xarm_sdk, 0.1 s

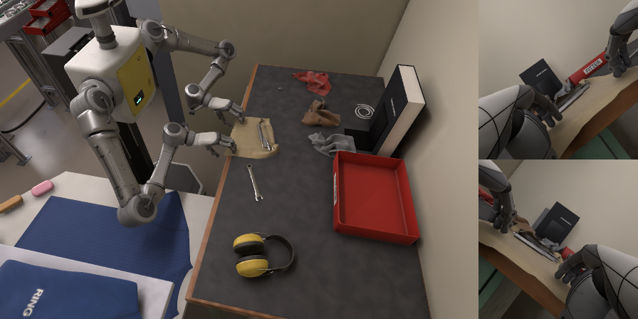R 498 -96 914, 55 9 -83, 82 13 56, 74, tips 11 5 134, 25 95 135, 6 96 135, -11 97 132. L 502 76 918, 58 -8 -81, -80 11 -59, 62, tips 12 -13 134, 25 -92 136, 6 -89 135, -11 -89 131. Base. Camera 727 -835 1820, -14 61 -78, 98 21 -1
right.set_servo_cartesian([498.2, -95.6, 913.9, 145.9, 0.1, 98.9])
right.set_gripper_position(607)
right.move_thumb(11.2, 5.3, 133.7)
right.move_index(24.7, 94.7, 135.2)
right.move_middle(6.4, 96.5, 135.4)
right.move_ring(-11.1, 96.9, 131.7)
left.set_servo_cartesian([502.3, 76.3, 917.7, -143.8, -0.1, -98.0])
left.set_gripper_position(505)
left.move_thumb(12.4, -12.8, 133.8)
left.move_index(24.7, -91.9, 135.8)
left.move_middle(6.3, -89.2, 135.4)
left.move_ring(-11.4, -89.0, 131.5)
base.move(0.0, 0.0, 0.0)

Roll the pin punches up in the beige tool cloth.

right.set_servo_cartesian([505.8, -94.0, 915.2, 145.3, -0.2, 98.9])
right.set_gripper_position(540)
right.move_thumb(12.1, 9.5, 133.7)
right.move_index(24.7, 90.7, 135.2)
right.move_middle(6.4, 91.5, 135.4)
right.move_ring(-11.1, 92.9, 131.7)
left.set_servo_cartesian([508.1, 74.2, 918.0, -143.6, -0.2, -97.9])
left.set_gripper_position(467)
left.move_thumb(12.4, -15.8, 133.8)
left.move_index(24.7, -87.9, 135.8)
left.move_middle(6.3, -86.2, 135.4)
left.move_ring(-11.4, -87.5, 131.4)
base.move(-0.2, 0.0, 0.0)
